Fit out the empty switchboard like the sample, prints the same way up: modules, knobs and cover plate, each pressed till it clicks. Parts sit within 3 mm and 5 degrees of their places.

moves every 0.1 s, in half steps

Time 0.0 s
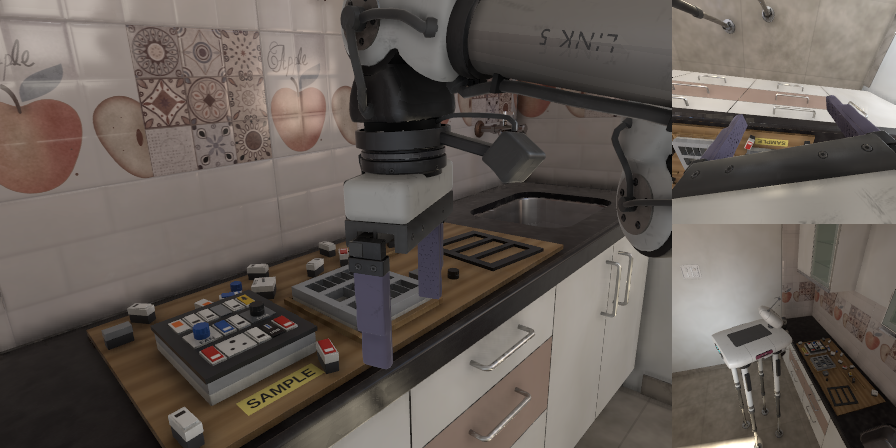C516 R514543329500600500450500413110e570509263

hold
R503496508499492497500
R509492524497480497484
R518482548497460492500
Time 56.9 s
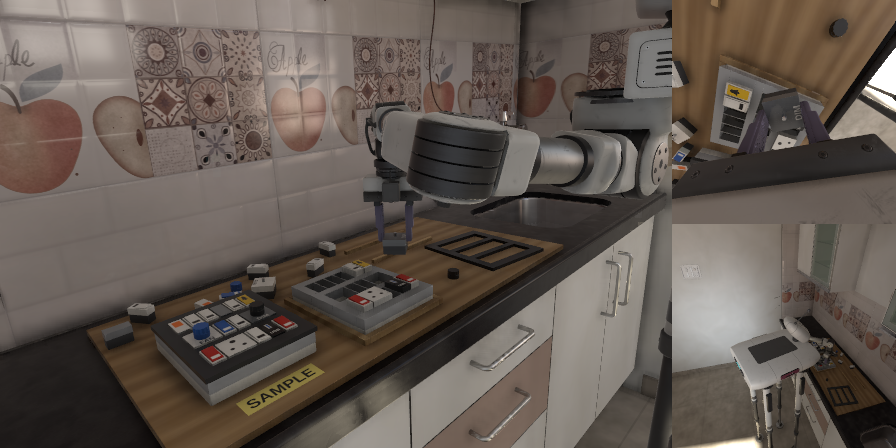C516 R527565455500600500597500476044e533514365

R454518485500584500500
R460532486500574500500
R476540491500548500500
R488538497500522500500
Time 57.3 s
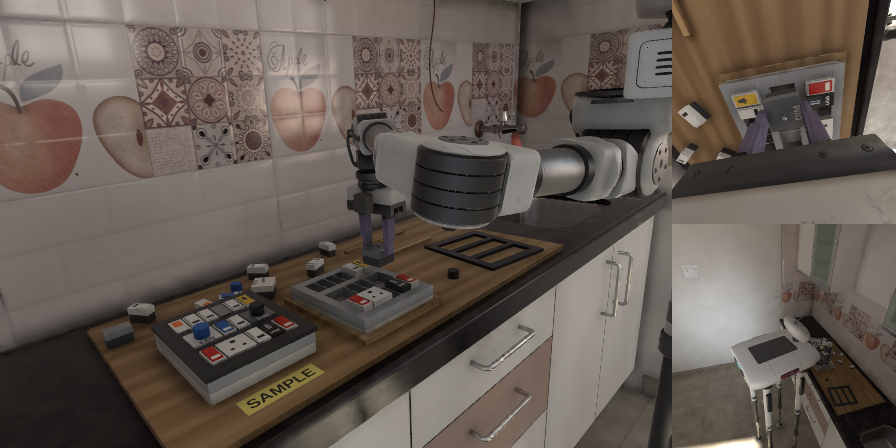C516 R518571452501600500568500427044e533520363

R497524501499508502500
R500510500
hold
hold
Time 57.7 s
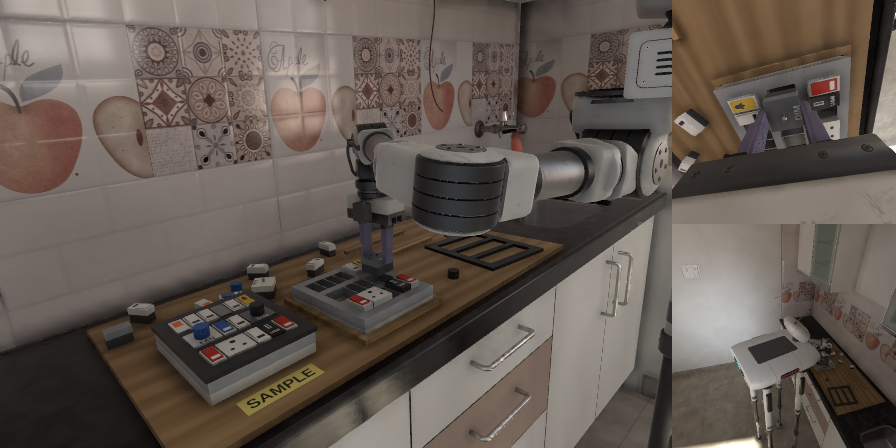C516 R518574452500600500565500424044e533522363

R500508500
R500520500
R500526500
R500526500
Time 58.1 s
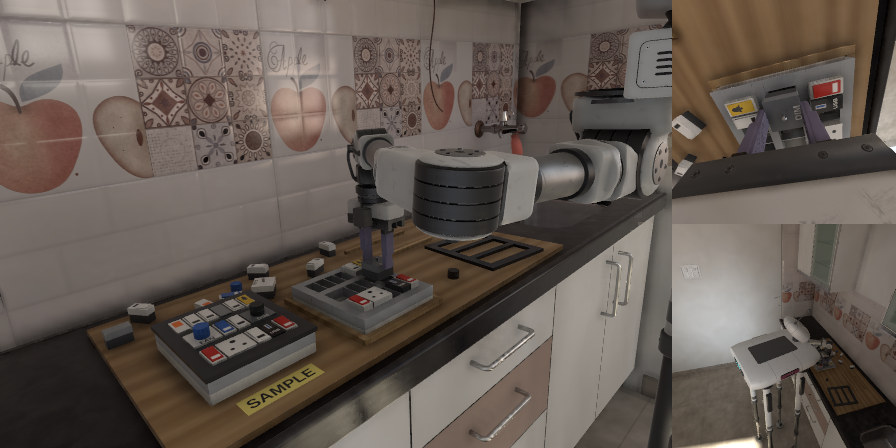C516 R517577452500600500565500424044e533523363

R500524500
R500524500
R500524500
R500530500
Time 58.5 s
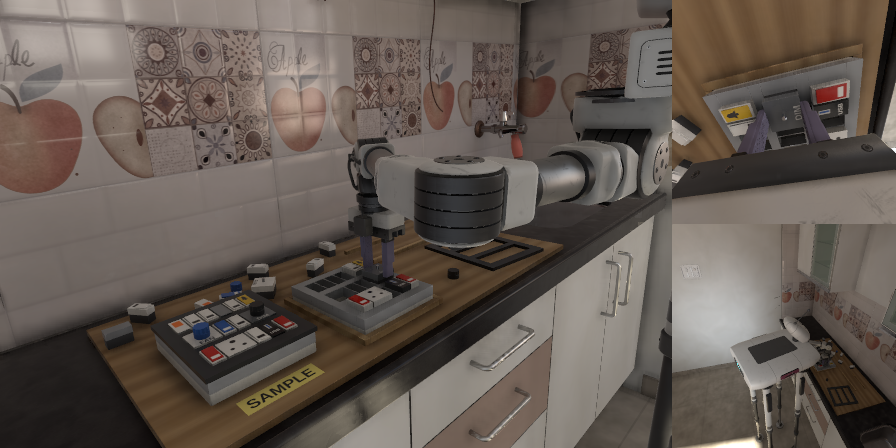C516 R517581452500600500565500424044e533525363

R500528500
R500534500
R500534500501500498500
hold
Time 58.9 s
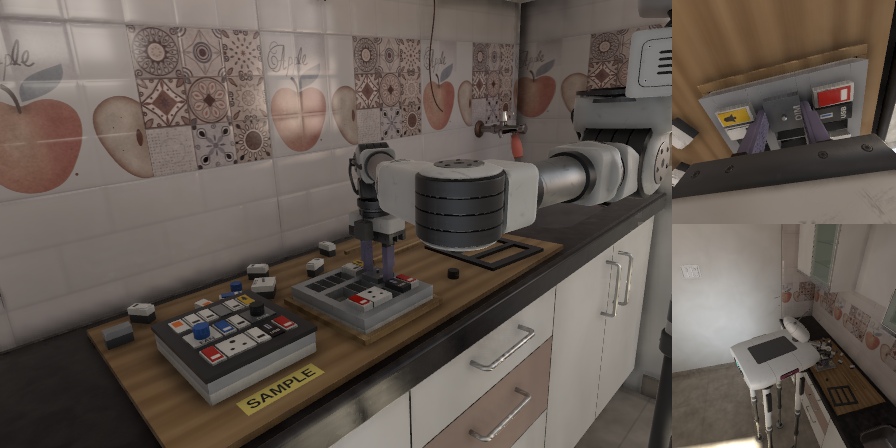C516 R517583451499600500565501424044e533526363

hold
R500514500e498514499
R500502500501500498510
R500500500501500498508
hold
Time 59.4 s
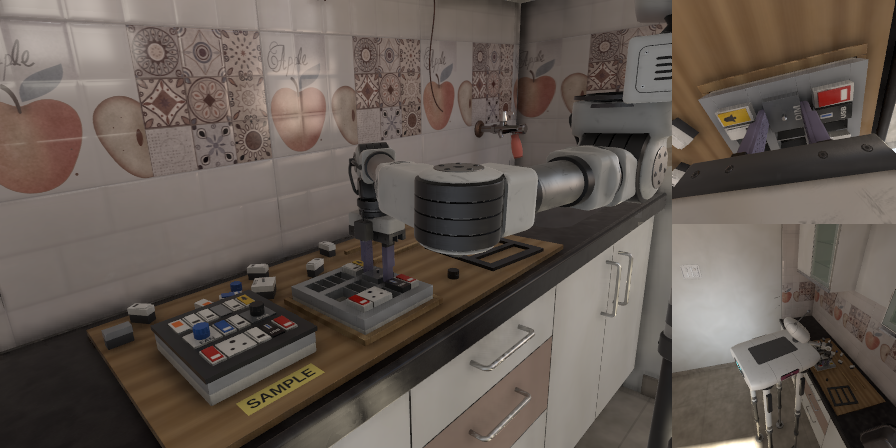C516 R517583452499600500565501424050e533527363

hold
R500496500
R500482500
R498464504500500500505
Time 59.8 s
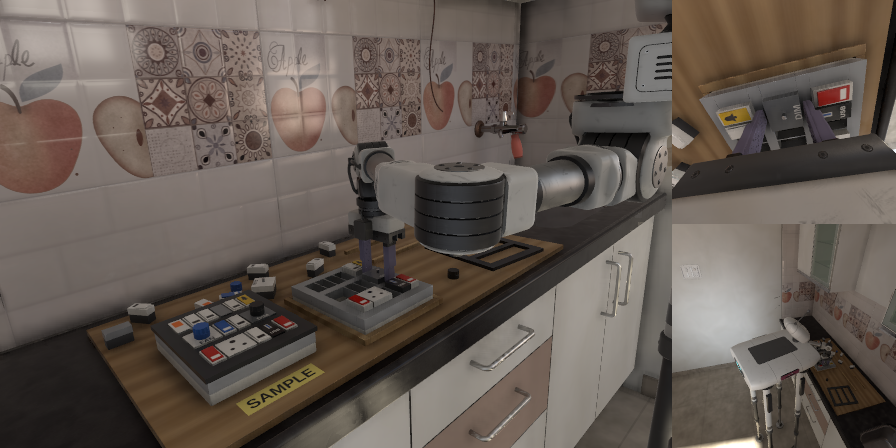C516 R518582452500600500565500424052e533526363

R490442522
R478432547
R465448581500502500500
R454476609500504500500
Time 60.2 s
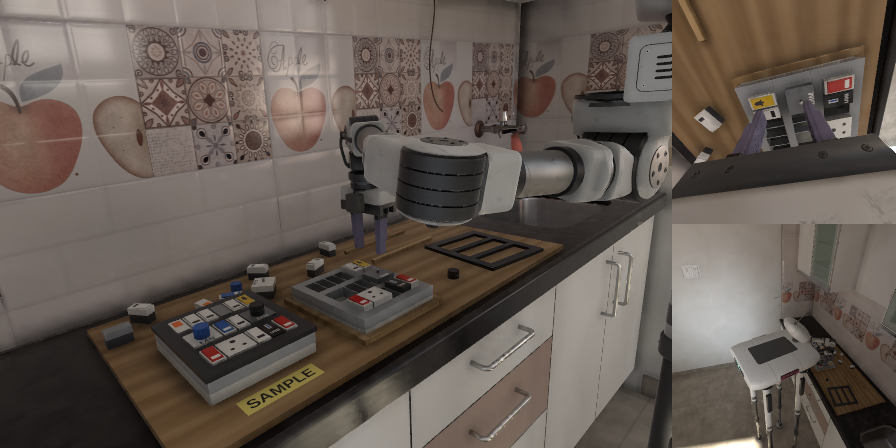C516 R513570460500600500565500424052e528520372

R450494624500504500500
R449500626500504500500
R448502623500504500500
R447504625499504502500
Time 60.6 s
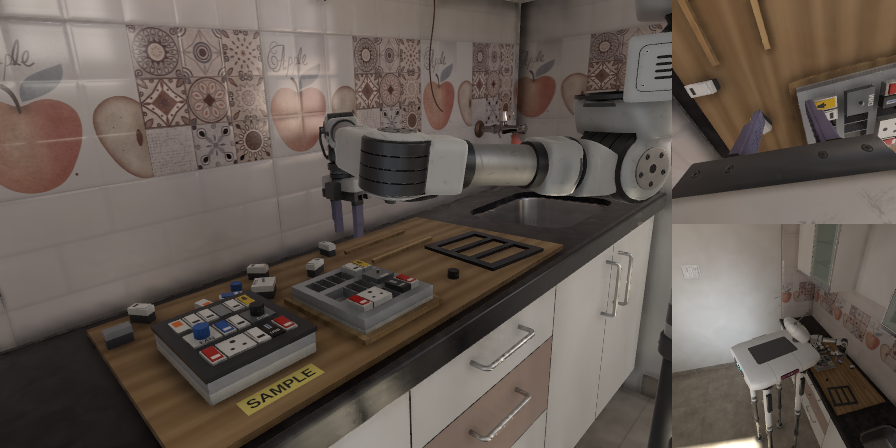C516 R503569486501600500563499422057e519518398

R447504625499504502500
R450508624501504503500
R454524611501504503500
R460542592
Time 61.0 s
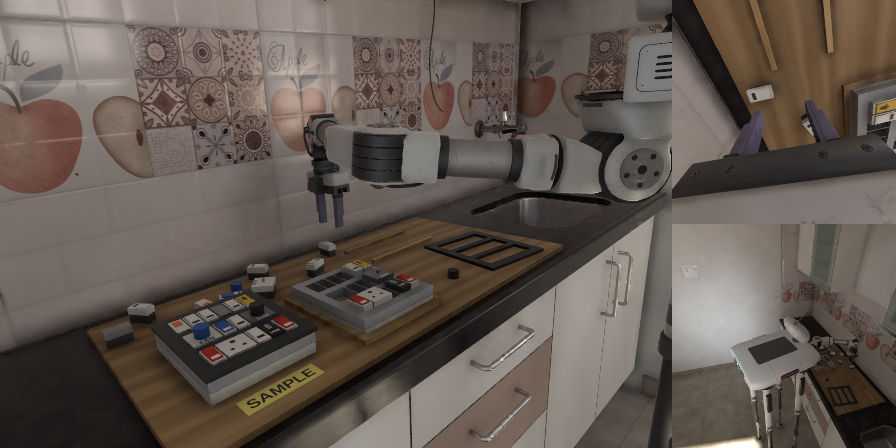C516 R493570511501600500560499420057e519519425

R475552555
R490546522
R497530503
R498512499
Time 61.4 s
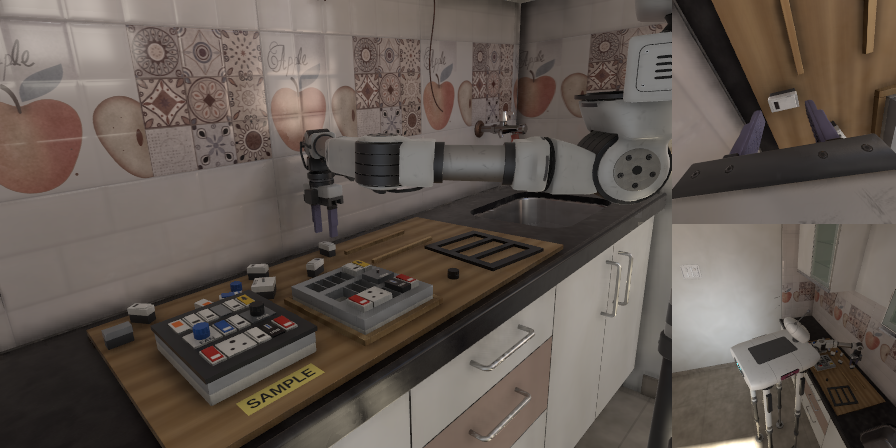C516 R490579518500600500560500420057e520523433

hold
hold
R500516500
R502530501500498500500
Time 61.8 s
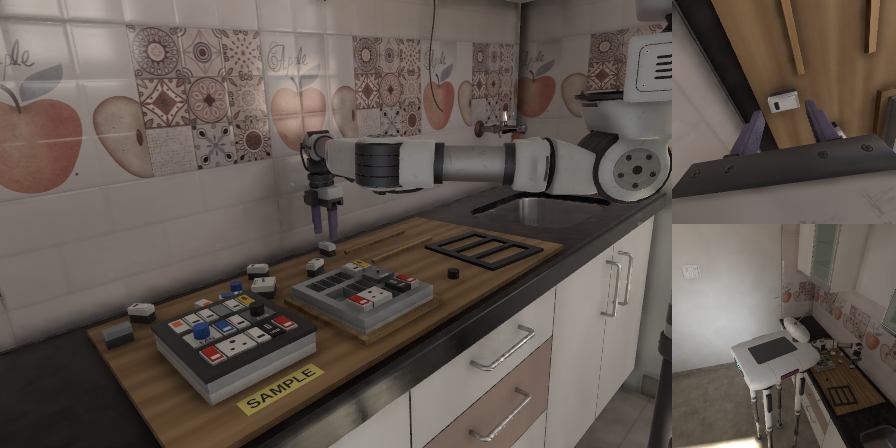C516 R490580518500600500560500420057e520524433

R502540501
R502536501500498500473
R500522500
hold
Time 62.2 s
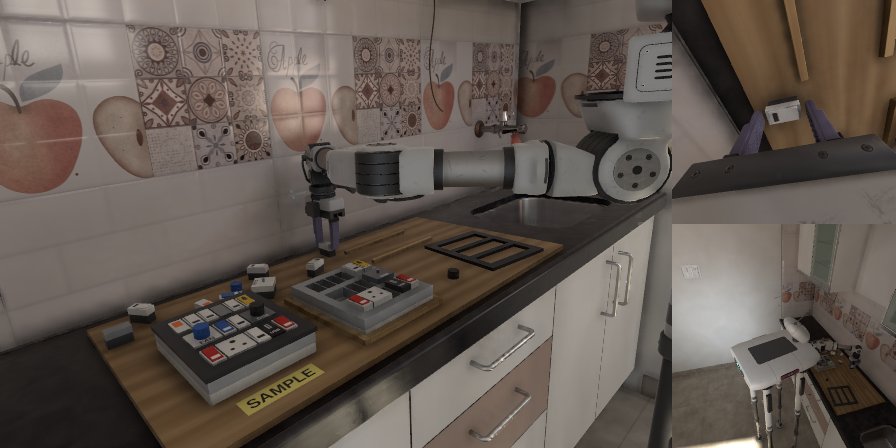C516 R490586518500600500561500421057e520527433

R500500500
hold
hold
hold
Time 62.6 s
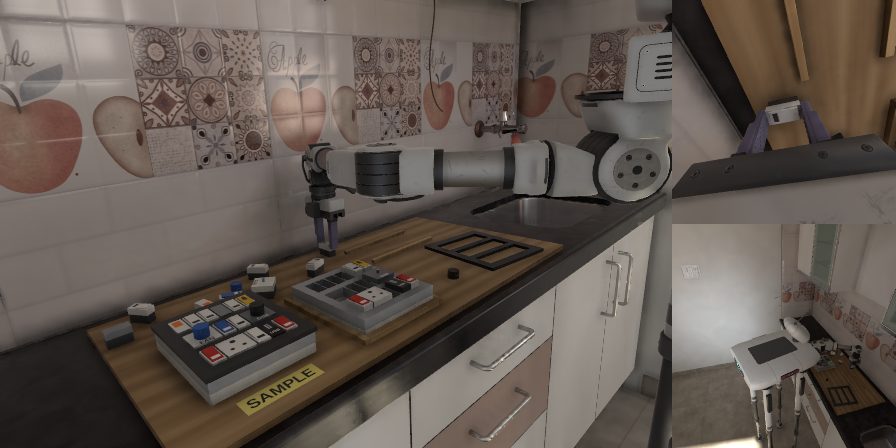C516 R490587518500600500561500421044e520527433

hold
R500498500
R500482500
R500462500
R498430499
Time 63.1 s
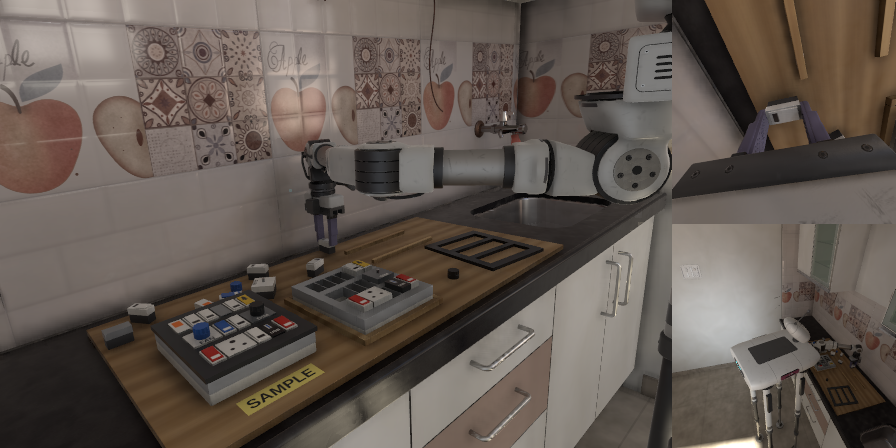C516 R490583518500600500561500421044e520525433

R501410494500494500500
R508414473500466500500
R514436449500436500500
R517466433500416500500
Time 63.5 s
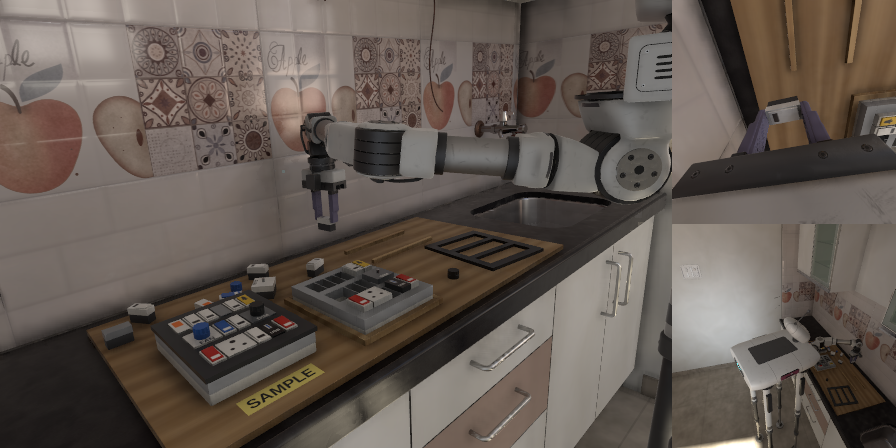C516 R491568514500600500573500431044e519517427

R519486430500410500500
R520498428500408500500
R520500428500408500500
R520500428498408499500
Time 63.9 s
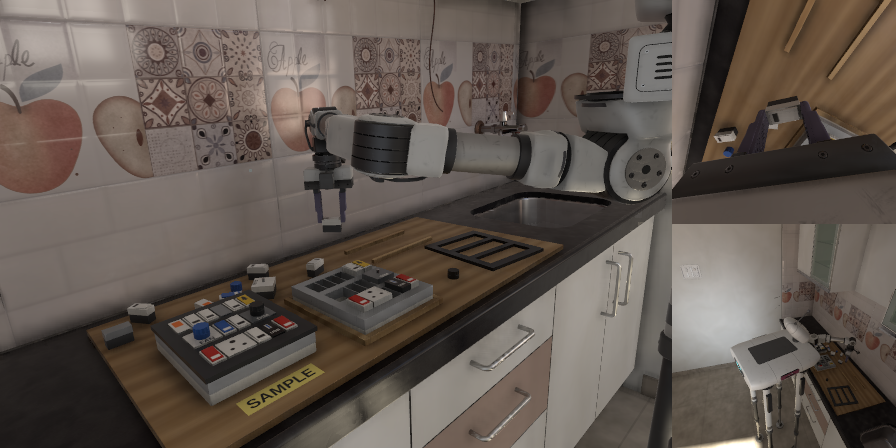C516 R496565498499600501600501496044e519514411

R520500428499408497500
R519500430500408500500
R519498430500408500500e514492427
R520498428500408500500
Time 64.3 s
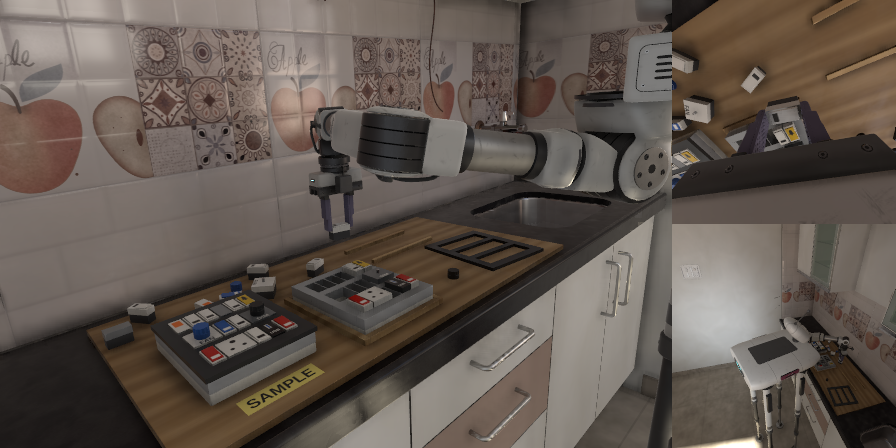C516 R500565483499600500582500557044e521511396

R520500428498408499500
R520500428498408499500
R520500428500408500500
R520498428500408500500
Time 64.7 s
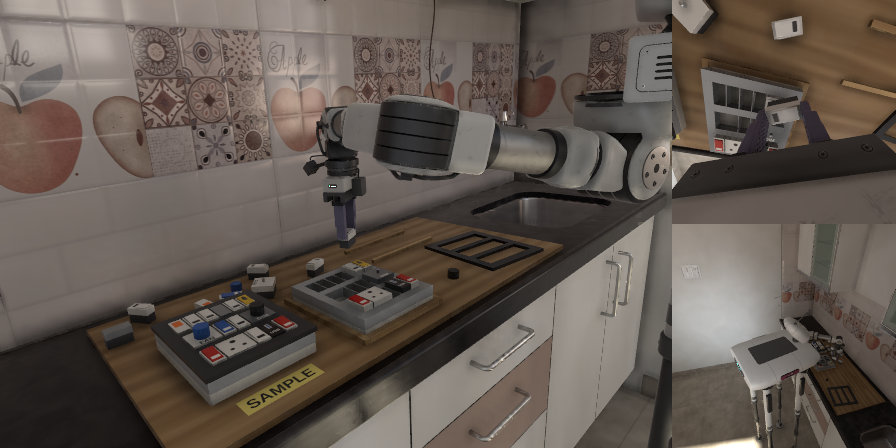C516 R503565470500600500538500592044e526508381

R519498430500408500500
R519500430498408499500
R519504430498410499500
R519516434500416500500e539490443
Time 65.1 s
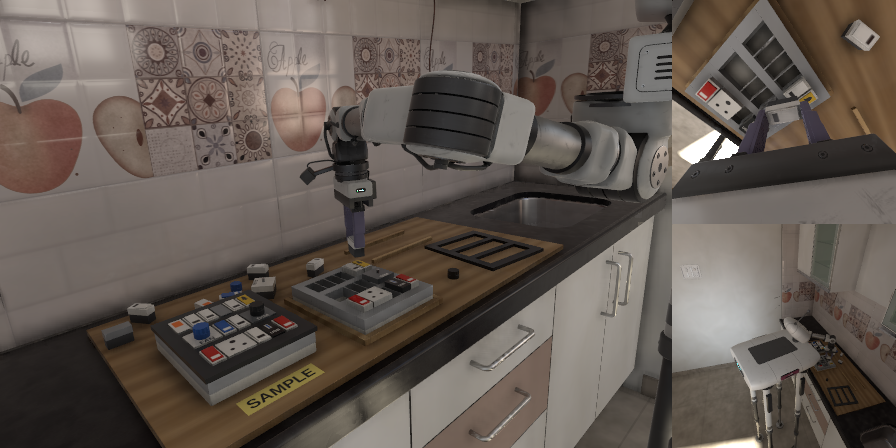C516 R508566454500600500467500594044e534503368

R516528441500426500500e534500450
R511538461500452500500
R506538483498476499500
R502526496
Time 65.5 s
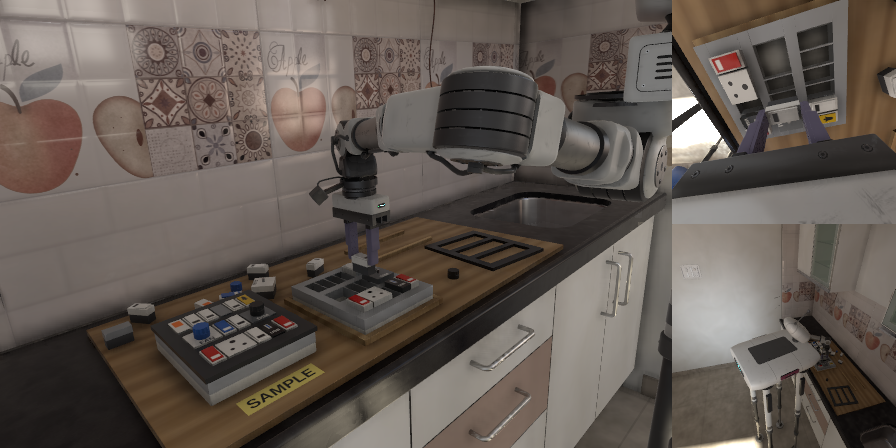C516 R510571445500600500436500577044e538504360

hold
hold
hold
hold
R500510500
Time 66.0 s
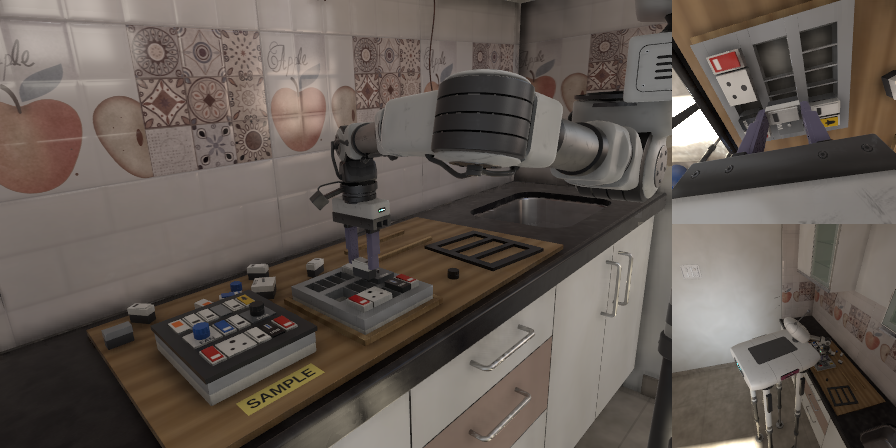C516 R510574445500600500435500576044e538504361

R500520500
R500526500
R500526500
R500526500
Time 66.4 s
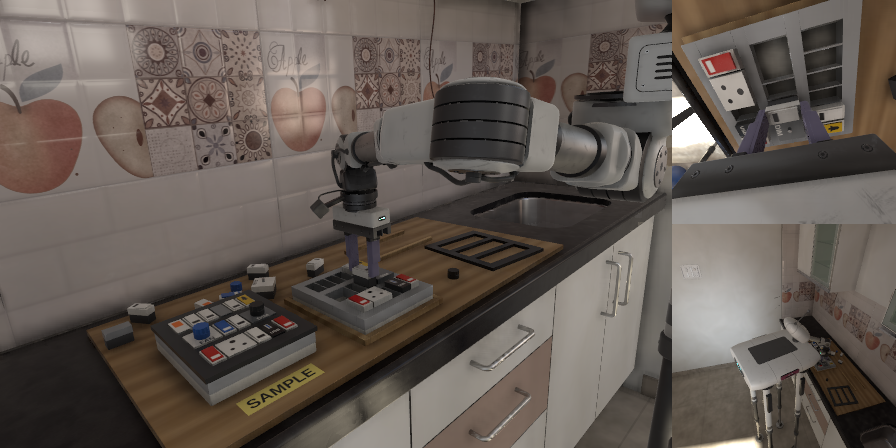C516 R510578445500600500435500576044e537506361

R500524500
R500524500
R500530500
R500528500
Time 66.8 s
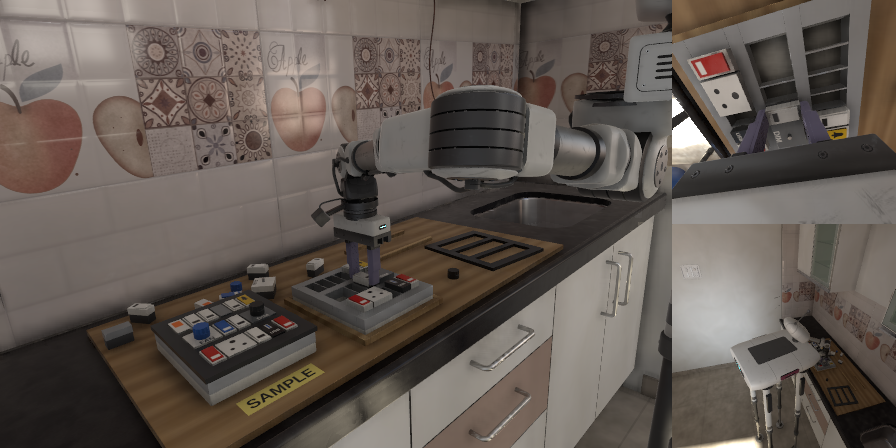C516 R510582445500600500435500576044e537508361

R500532500
R500530500
hold
hold
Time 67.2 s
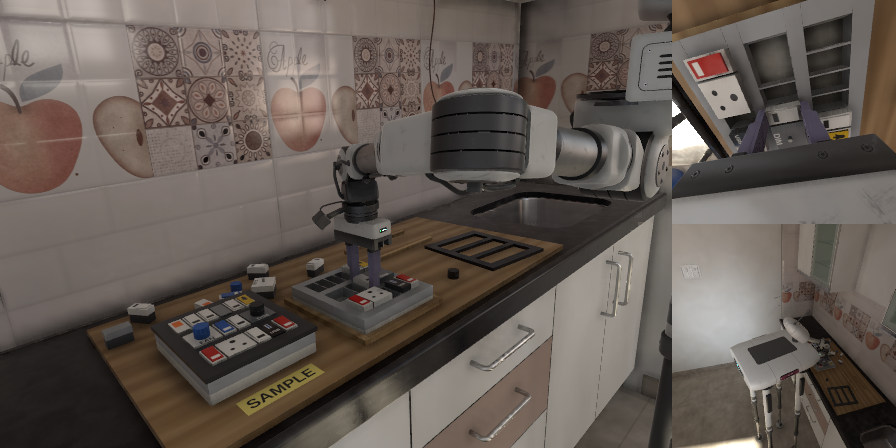C516 R510583445499600500435499576044e537509361

R500514500
R500502500498500499510
R500500500498500499508
hold
